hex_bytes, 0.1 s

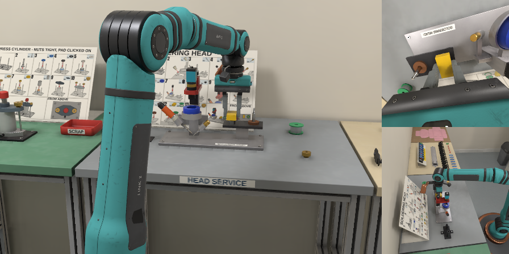R 133 375 1427, 0 100 0, -99 0 16, 30. Camera 468, 0 28 96, 100 0 0

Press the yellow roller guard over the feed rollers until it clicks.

7FF802826800800800FFF
